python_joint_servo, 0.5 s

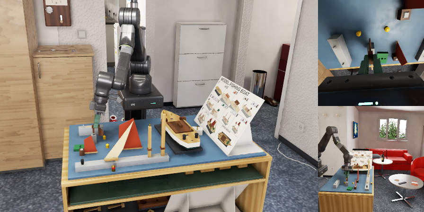R joints 22 52 79 -17 46 -101, 557 -319 110, 0 -22 -98, 100 0 0, 11. Torso joints 480. Base. Camera 1912 -375 713, -90 24 -35, 25 97 3
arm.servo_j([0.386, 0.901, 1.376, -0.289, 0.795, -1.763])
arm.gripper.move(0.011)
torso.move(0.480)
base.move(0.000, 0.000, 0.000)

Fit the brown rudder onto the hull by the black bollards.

arm.servo_j([0.236, 0.797, 1.413, -0.276, 0.950, -1.415])
arm.gripper.move(0.000)
